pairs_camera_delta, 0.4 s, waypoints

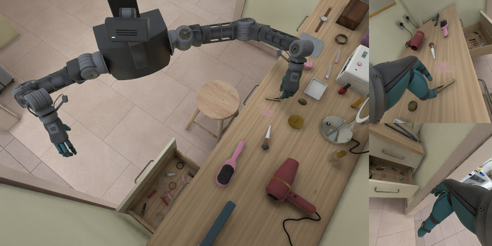R -492 77 1054, 2 40 92, 34 86 -38, 96, tips 15 -12 123, 21 106 124, 4 106 125, -13 107 122. L 463 -141 1158, 1 40 92, 13 -91 39, 15, tips 16 -25 123, 16 -66 124, 6 -44 73, -10 -40 65. Base. Camera 1489, -2 -40 -92

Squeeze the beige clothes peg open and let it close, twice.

R: position x=+0 y=+0 z=+0 | L: position x=+2 y=+3 z=+8 rotation rx=+0.0 ry=+0.1 rz=-0.2 grip=+7 thumb thumb_x=-1 thumb_y=+4 thumb_z=+1 index index_x=-1 index_y=-7 index_z=+2 middle middle_x=+0 middle_y=+0 middle_z=+2 ring ring_x=+0 ring_y=+0 ring_z=+1 | base forward=+0 left=+0 turn_left=+0.0
